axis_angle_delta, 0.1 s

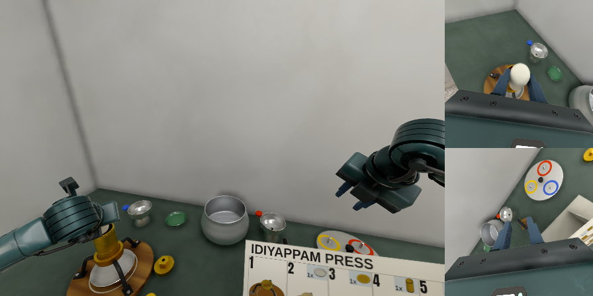R 465 -310 335, 55 -11 -83, -69 -62 -38, 32. L 500 337 243, 67 39 -63, 52 -86 1, 36. Base. Camera 122 -1 584, 94 -1 -33, -1 -100 0

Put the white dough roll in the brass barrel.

right position: 0.0 0.0 0.0
left position: -0.3 0.2 -0.2; rotation: -0.22 0.18 0.96 0.9; gripper: 3.5
